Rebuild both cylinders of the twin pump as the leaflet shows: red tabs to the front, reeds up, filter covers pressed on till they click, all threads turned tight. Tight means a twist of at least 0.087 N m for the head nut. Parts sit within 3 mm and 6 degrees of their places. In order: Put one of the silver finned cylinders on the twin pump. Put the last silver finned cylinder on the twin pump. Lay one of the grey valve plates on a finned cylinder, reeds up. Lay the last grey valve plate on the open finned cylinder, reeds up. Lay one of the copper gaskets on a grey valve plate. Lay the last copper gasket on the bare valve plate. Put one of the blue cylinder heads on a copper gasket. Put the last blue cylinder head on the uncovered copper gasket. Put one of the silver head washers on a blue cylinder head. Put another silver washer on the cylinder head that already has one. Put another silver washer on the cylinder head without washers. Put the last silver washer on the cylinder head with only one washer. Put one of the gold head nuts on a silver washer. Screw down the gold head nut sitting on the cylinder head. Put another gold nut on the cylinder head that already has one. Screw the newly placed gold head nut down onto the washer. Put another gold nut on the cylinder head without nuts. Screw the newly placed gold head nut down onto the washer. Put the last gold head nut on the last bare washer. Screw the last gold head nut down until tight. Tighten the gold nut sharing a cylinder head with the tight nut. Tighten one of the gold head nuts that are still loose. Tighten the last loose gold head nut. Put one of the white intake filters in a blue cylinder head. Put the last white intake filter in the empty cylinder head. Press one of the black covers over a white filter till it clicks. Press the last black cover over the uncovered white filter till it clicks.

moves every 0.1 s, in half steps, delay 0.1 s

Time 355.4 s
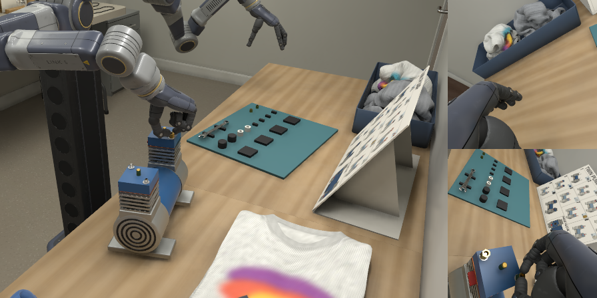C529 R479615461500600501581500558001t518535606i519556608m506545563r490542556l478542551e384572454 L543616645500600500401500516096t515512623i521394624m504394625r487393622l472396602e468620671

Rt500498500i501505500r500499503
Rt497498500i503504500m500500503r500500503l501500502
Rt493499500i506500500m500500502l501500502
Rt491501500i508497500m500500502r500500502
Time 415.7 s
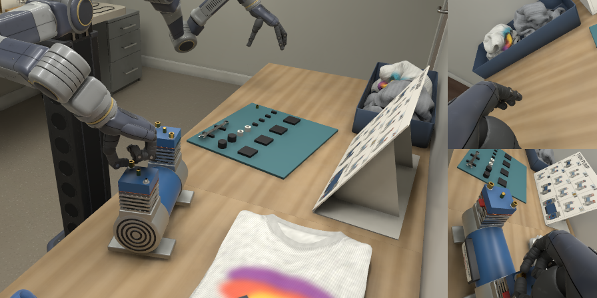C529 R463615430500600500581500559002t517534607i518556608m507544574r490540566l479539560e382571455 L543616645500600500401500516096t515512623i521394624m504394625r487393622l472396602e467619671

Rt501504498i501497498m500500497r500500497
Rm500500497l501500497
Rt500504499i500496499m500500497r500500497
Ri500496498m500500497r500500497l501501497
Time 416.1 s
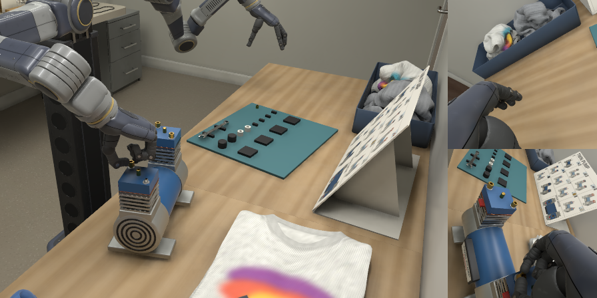C529 R463615430500600500581500559000t518535606i519556608m507544571r490540563l479539557e382571455 L543616645500600500401500516096t515512623i521394624m504394625r487393622l472396602e467619671

Rm500500497r500500497
Rt500505498i501495498m500500497r500500497l500500498
Rm500500497r500500497l500500498
Rm500500497l500500498
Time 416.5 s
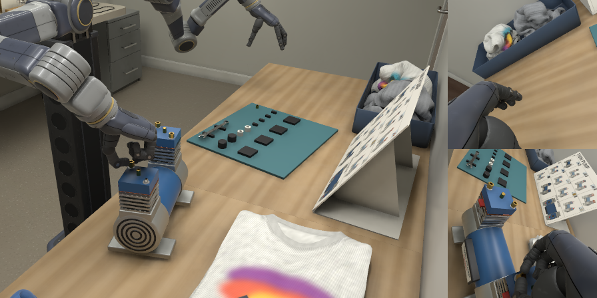C529 R463615430500600500581500559000t518535606i519556608m507544568r491540560l479540554e382571455 L543616645500600500401500516096t515512623i521394624m504394625r487393622l472396602e467619671

Rm500500497r500501498l500501498
hold
Rm500501498r499501498l500501499
hold
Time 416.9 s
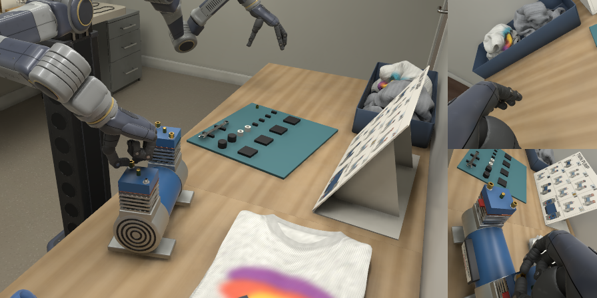C529 R463615430500600500581500559000t518535606i519556608m507545563r490542556l478541551e382571455 L543616645500600500401500516096t515512623i521394624m504394625r487393622l472396602e467619671

hold
Rm500500499r500502499l500501499
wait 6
Ri501496498m500500501r500500501l500500501
Rt500500499i500503499m500500502
Rt500497500i500505500m500500503r500499502l500499502
Rt498498500i503504500r500499502
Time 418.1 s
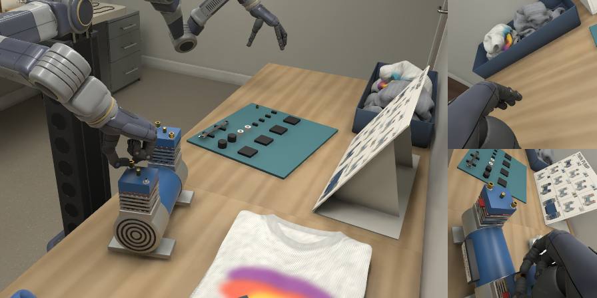C529 R463615430500600500581500559001t518535606i519558607m507545564r490543557l478542552e382571455 L543616645500600500401500516096t515512623i521394624m504394625r487393622l472396602e467619671

R499500502t494499500i506501500m500500502r500499502l501499502
Rt492501500i508498500m500500502r500500502
Rt492501500i506497500r500500502
Rt496503500i502495500m500500502l500500501
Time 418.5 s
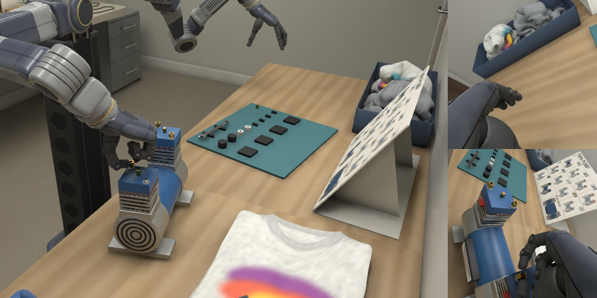C529 R463615430500600500581500559003t511534606i526559608m507545567r490542559l479541554e382572455 L543616645500600500401500516096t515512623i521394624m504394625r487393622l472396602e467619671

Rt501505499i498494499r500500501
Rt505508499i495492498l500500501
Rt506506499r500500501
hold
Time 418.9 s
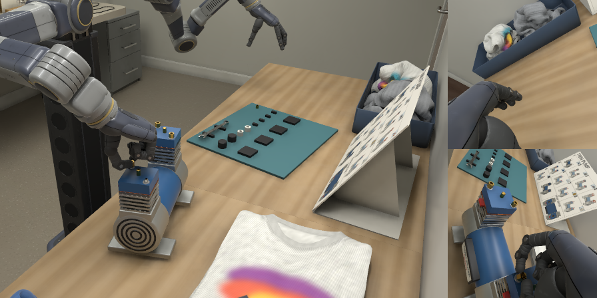C529 R463615430500600500581500559000t510537606i525554608m507545568r490542561l478541555e382571455 L543616645500600500401500516096t515512623i521394624m504394625r487393622l472396602e467619671

Rt506505498
Ri497495497m500500501
Rt506505497
Rt506505497i496495497
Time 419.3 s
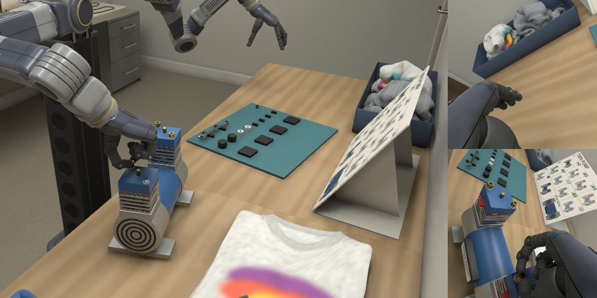C529 R463615430500600500581500559000t512536607i523555609m507545569r490542561l478541555e382571455 L543616645500600500401500516096t515512623i521394624m504394625r487393622l472396602e467619671

Rt506505496l501500501
Rt506506497
Ri500495497
Rt502500500i499501499
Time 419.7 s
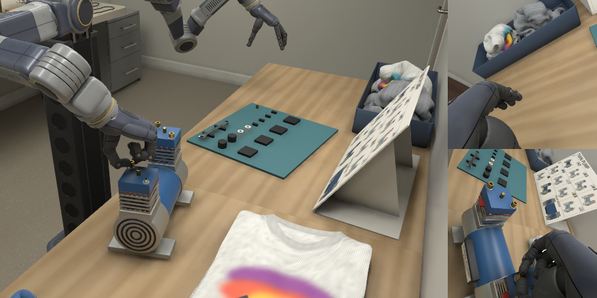C529 R463615430500600500581500559000t517535607i519556609m507545569r490542561l479541556e382571455 L543616645500600500401500516096t515512623i521394624m504394625r487393622l472396602e467619671

Rt501499499i499503499
Rt501498499i499505499
Rt500498500i501504500
Rt495499500i504502500r500500501
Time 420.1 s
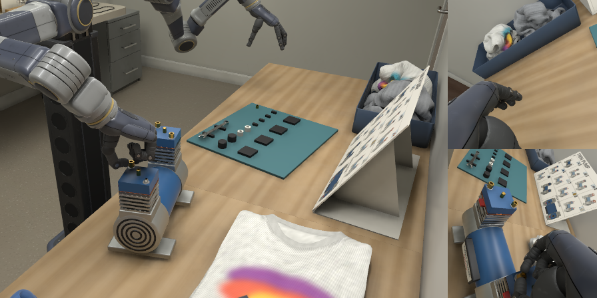C529 R463615430500600500581500559004t518534606i518559608m507545569r490542561l479541556e382572455 L543616645500600500401500516096t515512623i521394624m504394625r487393622l472396602e467619671

Rt492500500i508498500
Rt490502500i508496500
Rt494503500i505496500
Rt499505500i500495499
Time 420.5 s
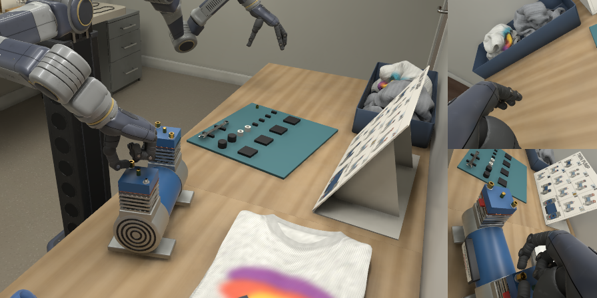C529 R463615430500600500581500559003t509534606i527558608m507545569r490542562l479541556e382572455 L543616645500600500401500516096t515512623i521394624m504394625r487393622l472396602e467619671

Rt504507499i496493498
Rt505507498i495492497
Rt506505498i497495498
hold
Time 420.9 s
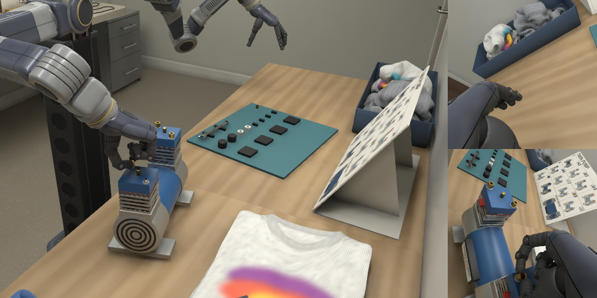C529 R463615430500600500581500559000t510537607i525554608m507545569r490542562l479541556e382571455 L543616645500600500401500516096t515512623i521394624m504394625r487393622l472396602e467619671

Rt506505497i497496497
Rt506505497
Rt506505497i496496497
Rt506505497
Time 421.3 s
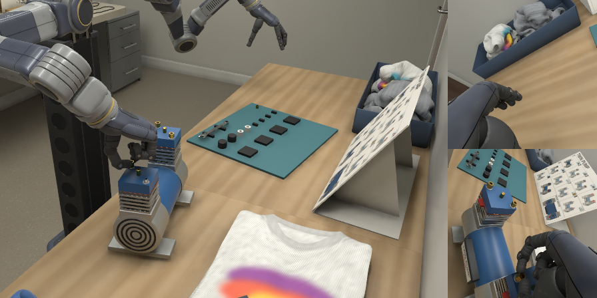C529 R463615430500600500581500559000t513536607i523555608m507545569r490542562l479541556e382571455 L543616645500600500401500516096t515512623i521394624m504394625r487393622l472396602e467619671

Rt506506497i497495497
hold
Rt504506497
Rt501499500i499502500
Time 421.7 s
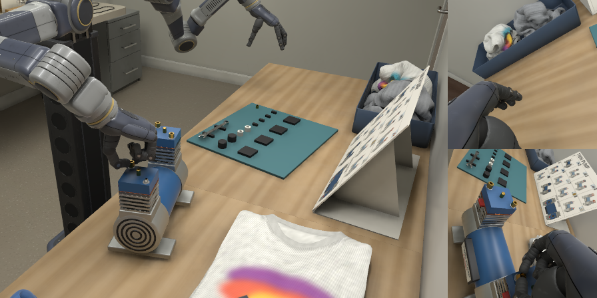C529 R463615430500600500581500559000t518535607i519556608m507545569r490542562l479541556e382571455 L543616645500600500401500516096t515512623i521394624m504394625r487393622l472396602e467619671

Rt501498499i499505500
Rt501497499i500505500
Rt498499500i503503500
Rt493500500i507499500
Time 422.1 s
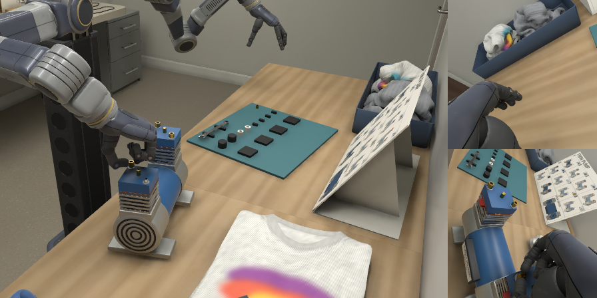C529 R463615430500600500581500559005t519533606i518560608m507545569r490542562l479541556e382571455 L543616645500600500401500516096t515512623i521394624m504394625r487393622l472396602e467619671

Rt490501500i509497499
Rt492502500i506496500
Rt497504500i502495499
Rt502506499i497493498
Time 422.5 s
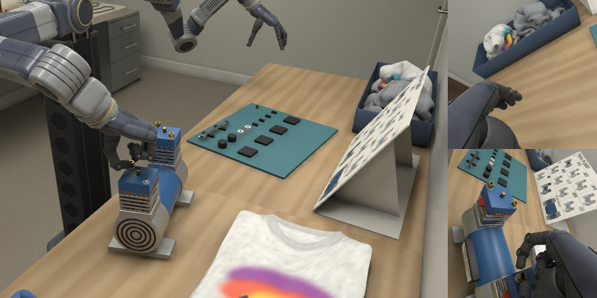C529 R463615430500600500581500559002t509534606i527557608m507545569r490542562l479541556e382571455 L543616645500600500401500516096t515512623i521394624m504394625r487393622l472396602e467619671

Rt505508498i495492497
Rt506505498
hold
Rt506505498i497496498
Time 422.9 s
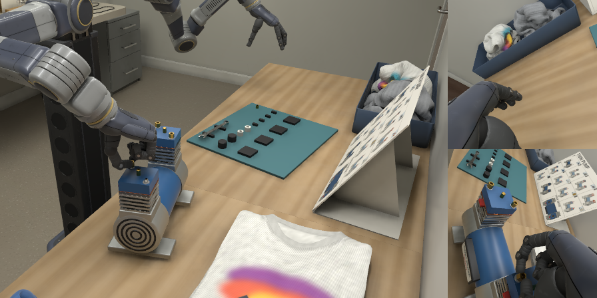C529 R463615430500600500581500559000t511537607i525554608m507545569r490542562l479541556e382571455 L543616645500600500401500516096t515512623i521394624m504394625r487393622l472396602e467619671

hold
Rt506505497i497496497
Ri497496497
Rt506506497i497495497
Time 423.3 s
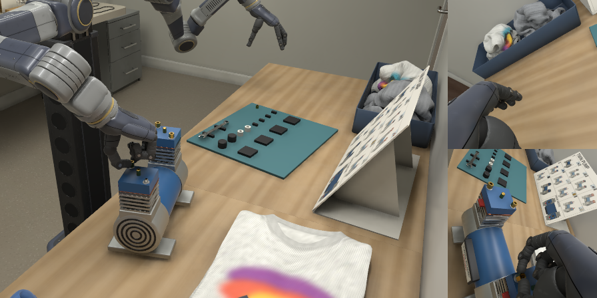C529 R463615430500600500581500559000t514536607i522555608m507545569r490542562l479541556e382571455 L543616645500600500401500516096t515512623i521394624m504394625r487393622l472396602e467619671

Rt505506497i498495497
hold
Rt502499500i499500500
Ri499503499
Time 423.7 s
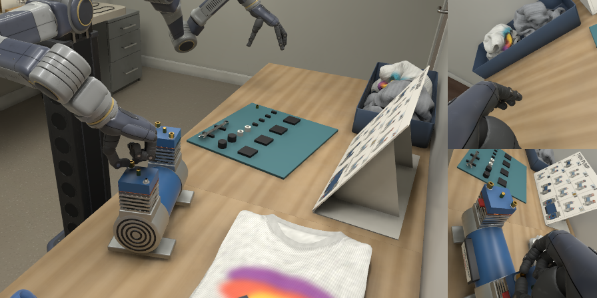C529 R463615430500600500581500559000t517535607i519556608m507545569r490542562l479541556e382571455 L543616645500600500401500516096t515512623i521394624m504394625r487393622l472396602e467619671

Rt501497499i499505499
Rt499498499i502504500
Rt495499499i505501500
Rt491501500i508498500
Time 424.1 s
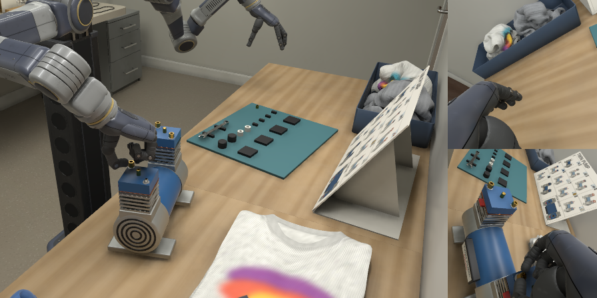C529 R463616430500600500581500559005t518533606i519561608m507545569r490542562l479541556e382572455 L543616645500600500401500516096t515512623i521394624m504394625r487393622l472396602e467619671

Rt491502500i508496500
Rt495503500i504496500
Rt500505500i499494499
Rt504507499i495493498
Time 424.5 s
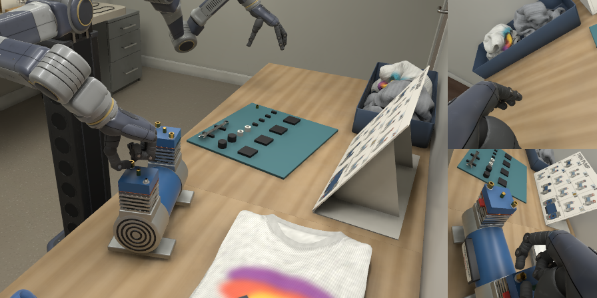C529 R463615430500600500581500559000t509535606i528556608m507545569r490542562l479541556e382571455 L543616645500600500401500516096t515512623i521394624m504394625r487393622l472396602e467619671

Rt505507498i495493497
Rt505505498i497496498
Rt506505498
Ri498495497
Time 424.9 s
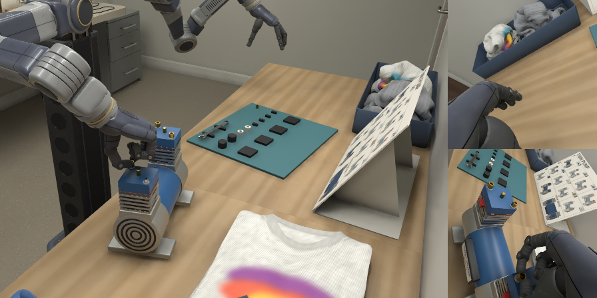C529 R463615430500600500581500559000t511537607i524554608m507545569r490542562l479541556e382571455 L543616645500600500401500516096t515512623i521394624m504394625r487393622l472396602e467619671

Rt506505497i497495497
Rt506505497
Rt506505497i497495497
Rt505506497i497495497
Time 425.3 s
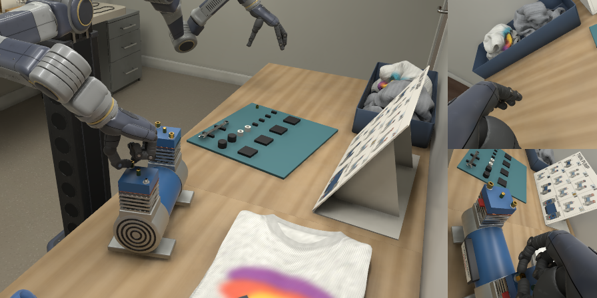C529 R463615430500600500581500559000t515536607i522555609m507545569r490542562l479541556e382571455 L543616645500600500401500516096t515512623i521394624m504394625r487393622l472396602e467619671

Rt505506497i498495497
hold
Rt502499499i500502499
Rt501498499i499505499
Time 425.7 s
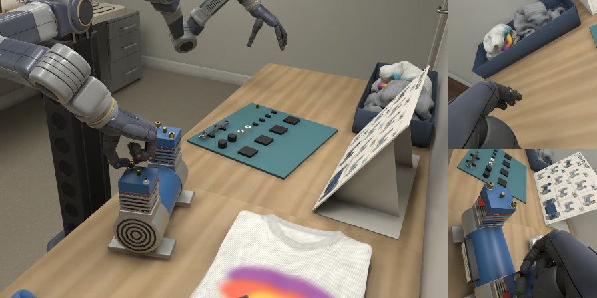C529 R463615430500600500581500559000t518535606i518556608m507545569r490542562l479541556e382571455 L543616645500600500401500516096t515512623i521394624m504394625r487393622l472396602e467619671

Rt500497500i500505500
Rt496499500i503502500
Rt492500500i507499500
Rt490502500i509497500
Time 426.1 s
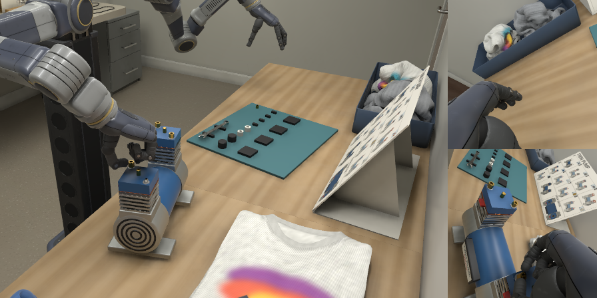C529 R463615430500600500581500559005t516533606i520560608m507545569r490542562l479541556e382571455 L543616645500600500401500516096t515512623i521394624m504394625r487393622l472396602e467619671

Rt493502500i506496500
Rt498504500i501495500
Rt504506499i497493498
Rt505508498i495492497
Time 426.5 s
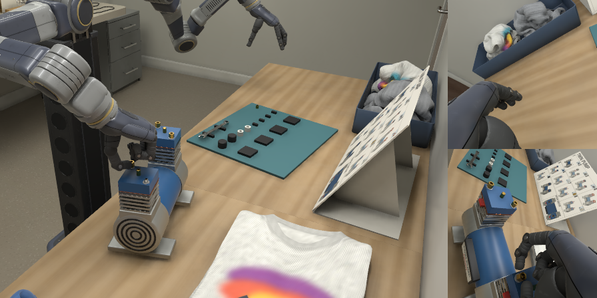C529 R463615430500600500581500559000t509536606i527555608m507545569r490542562l479541556e382571455 L543616645500600500401500516096t515512623i521394624m504394625r487393622l472396602e467619671

Rt506505499
Ri497496498
hold
Rt506505497i497496497
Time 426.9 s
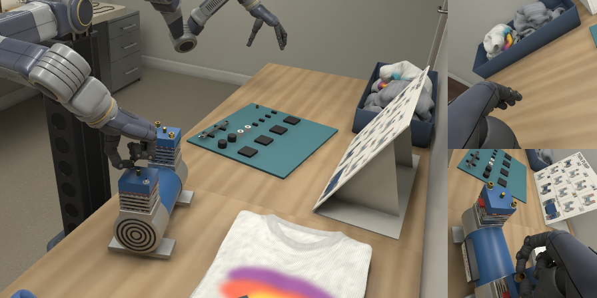C529 R463615430500600500581500559000t511537607i524554609m507545569r490542562l479541556e382571455 L543616645500600500401500516096t515512623i521394624m504394625r487393622l472396602e467619671

Rt506505497
Rt506505497i496495497
Rt505505497i497495497
Rt505506497
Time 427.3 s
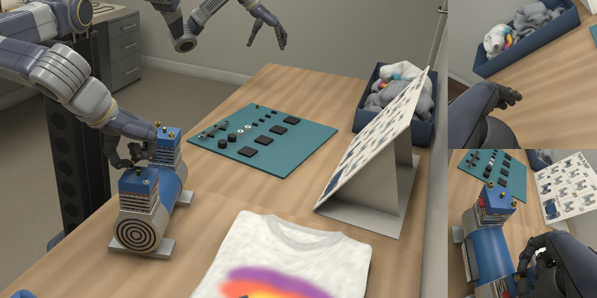C529 R463615430500600500581500559000t515536607i520556609m507545569r490542562l479541556e382571455 L543616645500600500401500516096t515512623i521394624m504394625r487393622l472396602e467619671

hold
Rt502499499i500501499
Rt502498499i500504499
Rt501497499i499505499
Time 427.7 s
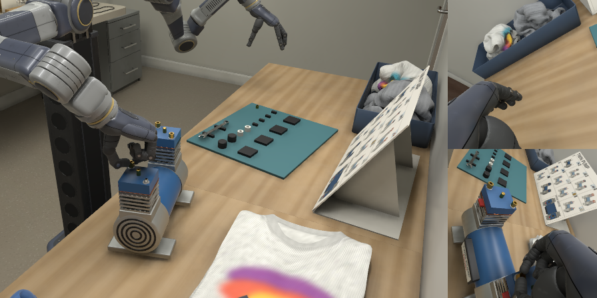C529 R463615430500600500581500559001t518535606i519557608m507545569r490542562l479541556e382571455 L543616645500600500401500516096t515512623i521394624m504394625r487393622l472396602e467619671

Rt498498500i502503500
Rt494500500i506501500
Rt490501500i508498500
Rt491502500i507496500
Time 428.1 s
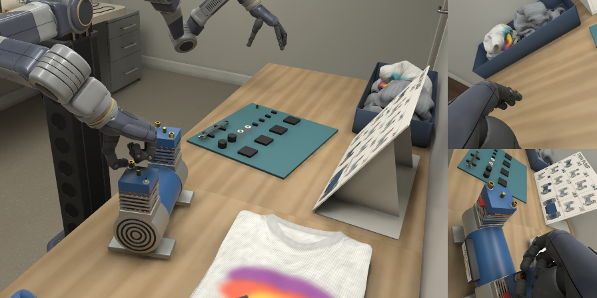C529 R463615430500600500581500559005t515533606i523560608m507545569r490542562l479541556e382572455 L543616645500600500401500516096t515512623i521394624m504394625r487393622l472396602e467619671

Rt496503500i503495500
Rt502506500i499494499
Rt505508499i495492498
Rt506506499
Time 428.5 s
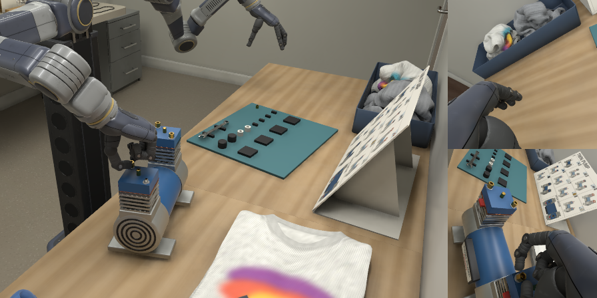C529 R463615430500600500581500559000t510537606i526554607m507545569r490542562l479541556e382571455 L543616645500600500401500516096t515512623i521394624m504394625r487393622l472396602e467619671

hold
hold
Rt505505497i497496497
Rt506505497
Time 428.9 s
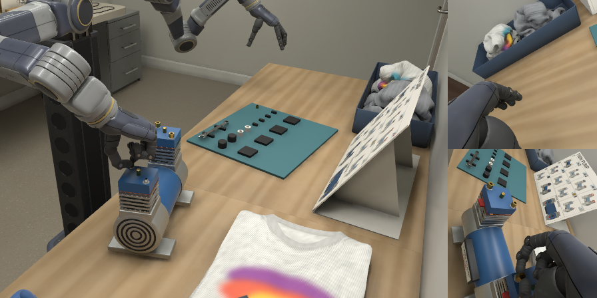C529 R463615430500600500581500559000t512537607i524554609m507545569r490542562l479541556e382571455 L543616645500600500401500516096t515512623i521394624m504394625r487393622l472396602e467619671

Rt506505496i496496496
Rt506505496
Rt505506497i498495497
Rt504506497
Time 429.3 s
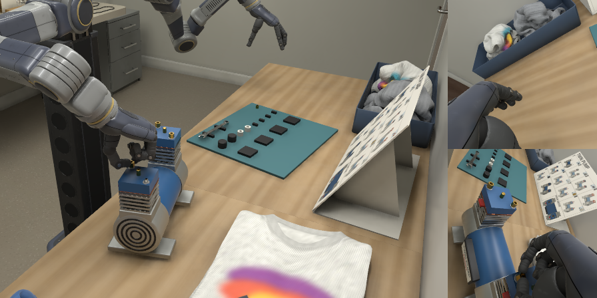C529 R463615430500600500581500559000t516536606i520556608m507545569r490542562l479541556e382571455 L543616645500600500401500516096t515512623i521394624m504394625r487393622l472396602e467619671

Rt502500500i499500500
Rt502499500i499503500
Rt502497500i499505500
Rt500498499i501504499
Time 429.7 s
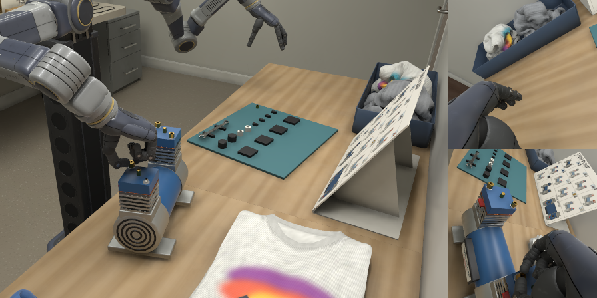C529 R463615430500600500581500559002t518534606i518558608m507545569r490542562l479541556e382571455 L543616645500600500401500516096t515512623i521394624m504394625r487393622l472396602e467619671

Rt495499500i504502500
Rt491501500i507498500
Rt490502500i508496500
Rt494503500i505496500
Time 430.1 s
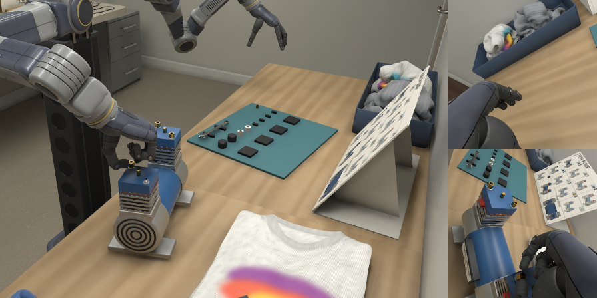C529 R463615430500600500581500559004t512534606i524560608m507545569r490542562l479541556e382571455 L543616645500600500401500516096t515512623i521394624m504394625r487393622l472396602e467619671

Rt500504500i501495499
Rt504507499i496493498
Rt505507498i495492497
Rt505505498i496495498
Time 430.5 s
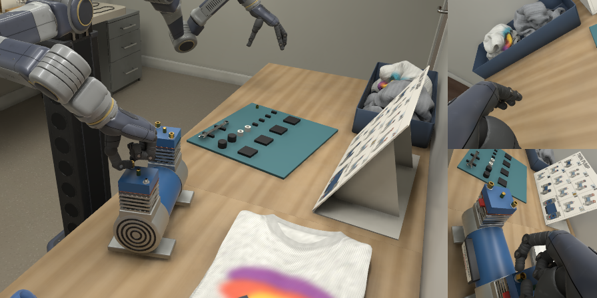C529 R463615430500600500581500559000t510537606i525554608m507545569r490542562l479541556e382571455 L543616645500600500401500516096t515512623i521394624m504394625r487393622l472396602e467619671

Rt506505498
Ri497496497
Rt506505497
Rt506505497i498495497
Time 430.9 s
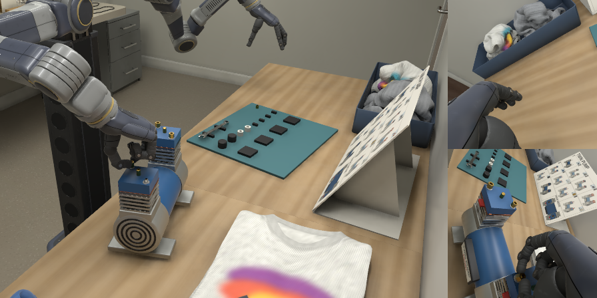C529 R463615430500600500581500559000t513536607i523555609m507545569r490542562l479541556e382571455 L543616645500600500401500516096t515512623i521394624m504394625r487393622l472396602e467619671

Ri498495497
Rt505506497i497495497
Ri498495497
Rt504506497
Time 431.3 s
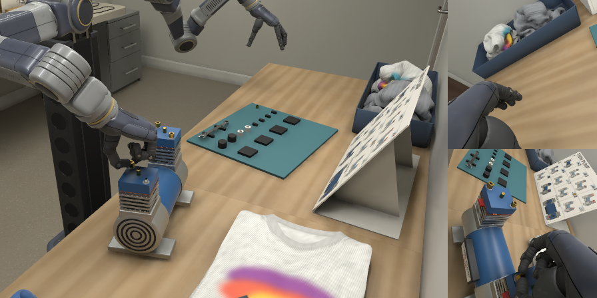C529 R463615430500600500581500559000t516536607i519556609m507545569r490542562l479541556e382571455 L543616645500600500401500516096t515512623i521394624m504394625r487393622l472396602e467619671

Rt502499499i500501499
Rt502498499i500505499
Rt501497499
Rt497498500i503503500
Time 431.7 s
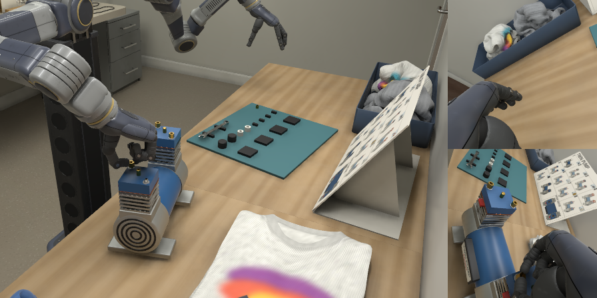C529 R463615430500600500581500559003t519534606i519559608m507545569r490542562l479541556e382571455 L543616645500600500401500516096t515512623i521394624m504394625r487393622l472396602e467619671

Rt492500500i506500500
Rt490501500i508497500
Rt492502500i506496500
Rt497504500i502495500
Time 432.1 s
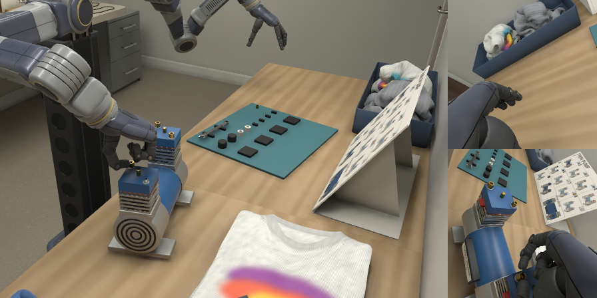C529 R463615430500600500581500559003t510534606i526559608m507545569r490542562l479541556e382572455 L543616645500600500401500516096t515512623i521394624m504394625r487393622l472396602e467619671

Rt503506499i498493498
Rt506508499i496492498
Rt506505499i496494498
hold
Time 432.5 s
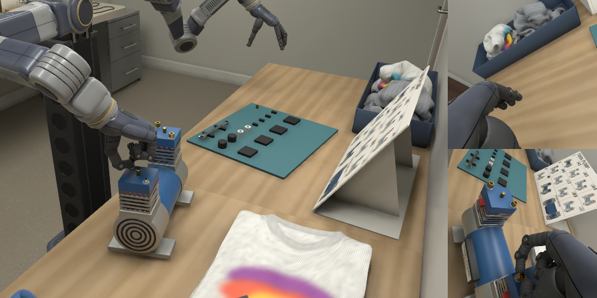C529 R463615430500600500581500559000t510537606i526553608m507545569r490542562l479541556e382571455 L543616645500600500401500516096t515512623i521394624m504394625r487393622l472396602e467619671

Ri497496497
Rt506505497i497496497
Rt506505497i497496497
Rt506505497i496496497
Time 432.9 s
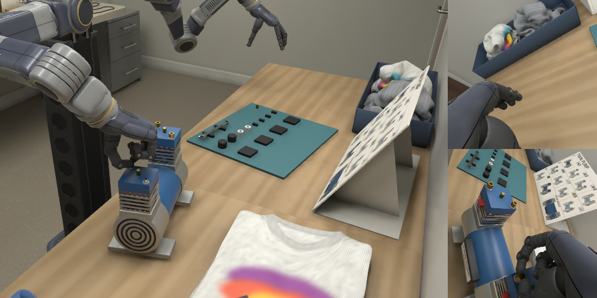C529 R463615430500600500581500559000t513536607i523555609m507545569r490542562l479541556e382571455 L543616645500600500401500516096t515512623i521394624m504394625r487393622l472396602e467619671

Rt506506497
hold
hold
Rt502499499i499500499
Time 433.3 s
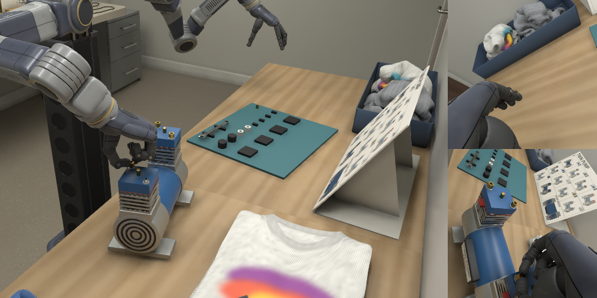C529 R463615430500600500581500559000t517536607i519556609m507545569r490542562l479541556e382571455 L543616645500600500401500516096t515512623i521394624m504394625r487393622l472396602e467619671

Rt502498499i499503499
Rt502497499i499505499
Rt499498500i501504500
Rt495499500i505501500
